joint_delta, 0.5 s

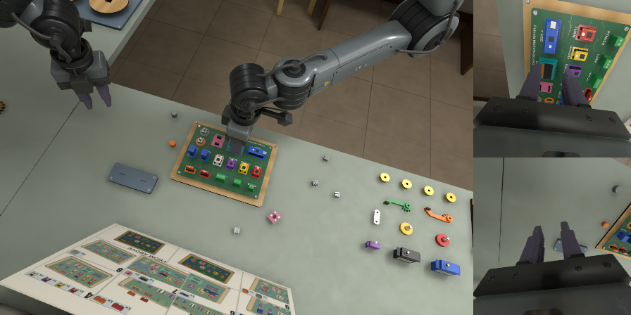R joints 6 59 -39 115 -73 -41 91, 274 -320 132, 0 0 -100, -50 86 0, 31. L joints -8 11 -47 99 -19 -85 -25, 228 10 59, 0 0 -100, 100 -4 0, 37. Torso joints 625. Base. Camera 595 62 703, -45 -6 -89, -29 95 8

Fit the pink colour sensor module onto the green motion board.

L506445766466293493217503 B500500500
